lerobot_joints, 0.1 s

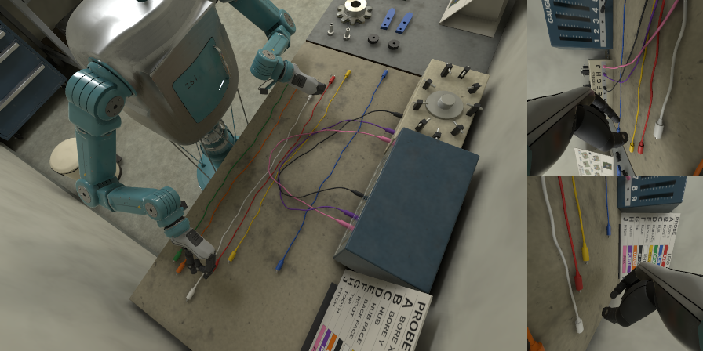R joints -11 39 12 131 2 -71 -11, 410 -475 80, 17 -70 -70, 98 21 3, 10, tips 15 29 124, 15 65 126, 6 43 74. L joints 30 30 -57 131 -24 -115 19, 409 229 77, 15 70 -70, -98 18 -3, 11, tips 15 -28 124, 15 -65 125, 6 -43 74. Torso joints 333. Base. Camera 660 -356 821, -30 26 -92, 85 51 -13
{"right_j1.pos": -10.8, "right_j2.pos": 38.8, "right_j3.pos": 11.8, "right_j4.pos": 130.6, "right_j5.pos": 2.1, "right_j6.pos": -71.3, "right_j7.pos": -10.5, "right_grip.pos": 11, "right_thumb_x.pos": 15.2, "right_thumb_y.pos": 28.7, "right_thumb_z.pos": 124.0, "right_index_x.pos": 15.4, "right_index_y.pos": 65.2, "right_index_z.pos": 125.5, "right_middle_x.pos": 6.1, "right_middle_y.pos": 43.2, "right_middle_z.pos": 73.9, "left_j1.pos": 30.3, "left_j2.pos": 29.5, "left_j3.pos": -57.1, "left_j4.pos": 131.1, "left_j5.pos": -23.6, "left_j6.pos": -115.0, "left_j7.pos": 18.7, "left_grip.pos": 11, "left_thumb_x.pos": 15.1, "left_thumb_y.pos": -28.4, "left_thumb_z.pos": 123.9, "left_index_x.pos": 15.3, "left_index_y.pos": -65.2, "left_index_z.pos": 125.2, "left_middle_x.pos": 6.5, "left_middle_y.pos": -43.3, "left_middle_z.pos": 74.1, "t1.pos": 333.1, "forward.pos": 0.0, "left.pos": 0.0, "turn_left.pos": 0.0}

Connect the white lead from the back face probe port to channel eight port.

{"right_j1.pos": -12.1, "right_j2.pos": 37.9, "right_j3.pos": 14.3, "right_j4.pos": 128.0, "right_j5.pos": 1.1, "right_j6.pos": -69.6, "right_j7.pos": -9.3, "right_grip.pos": 10, "right_thumb_x.pos": 15.2, "right_thumb_y.pos": 28.8, "right_thumb_z.pos": 124.0, "right_index_x.pos": 15.3, "right_index_y.pos": 64.9, "right_index_z.pos": 125.5, "right_middle_x.pos": 6.1, "right_middle_y.pos": 43.3, "right_middle_z.pos": 74.1, "left_j1.pos": 24.5, "left_j2.pos": 25.0, "left_j3.pos": -53.1, "left_j4.pos": 129.9, "left_j5.pos": -31.2, "left_j6.pos": -115.0, "left_j7.pos": 15.3, "left_grip.pos": 12, "left_thumb_x.pos": 14.7, "left_thumb_y.pos": -28.4, "left_thumb_z.pos": 124.4, "left_index_x.pos": 15.4, "left_index_y.pos": -65.5, "left_index_z.pos": 125.0, "left_middle_x.pos": 6.4, "left_middle_y.pos": -43.6, "left_middle_z.pos": 73.9, "t1.pos": 333.3, "forward.pos": 0.2, "left.pos": 0.0, "turn_left.pos": 0.0}
